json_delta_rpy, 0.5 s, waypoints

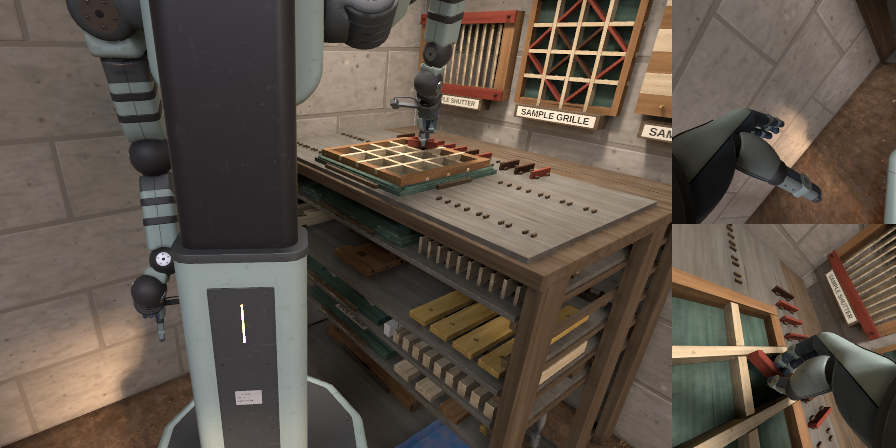R 426 -452 891, 3 -6 -100, 93 -36 5, 3, tips 12 30 104, 20 45 105, 4 46 105, -8 36 46. L 155 258 490, 7 3 -100, -90 -42 -8, 81, tips 13 10 103, 18 -89 104, 3 -89 105, -11 -90 102. Base. Camera -739 -89 1150, 91 -9 -40, -9 -100 3

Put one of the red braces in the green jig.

{"right": {"position": {"x": -0.4, "y": 0.0, "z": -5.0}, "rotation": {"roll": 0.5, "pitch": 0.2, "yaw": 0.5}, "grip": 0.00, "thumb": {"thumb_x": 2.6, "thumb_y": 20.2, "thumb_z": -7.8}, "index": {"index_x": -1.8, "index_y": -9.7, "index_z": -3.5}, "middle": {"middle_x": 0.0, "middle_y": -8.1, "middle_z": -4.3}, "ring": {"ring_x": 0.0, "ring_y": 0.0, "ring_z": -0.1}}, "left": {"position": {"x": -0.1, "y": -0.4, "z": 0.2}, "rotation": {"roll": 0.1, "pitch": 0.1, "yaw": 0.0}}, "base": {"forward": 0.1, "left": 0.1, "turn_left": 0.0}}
